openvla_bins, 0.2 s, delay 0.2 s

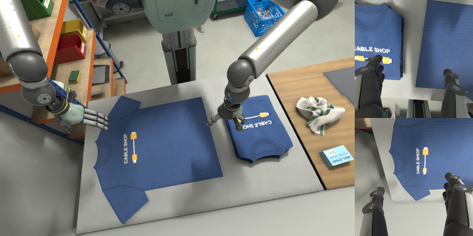R -368 38 667, 11 47 87, 98 -22 -1, 126, tips 0 -75 145, 23 74 147, 0 74 147, -23 74 147. L 215 14 732, 10 42 90, -98 21 2, 126, tips 0 76 145, 23 -74 147, 0 -74 147, -23 -74 147. Base. Camera 1709, -10 -42 -90

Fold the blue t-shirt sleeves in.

104 124 135 120 127 123 255 128 128 128 128 128 128 128 128 128 128 128 128 128 128 128 128 128 128 255 128 128 128 128 128 128 128 128 128 128 128 128 128 128 128
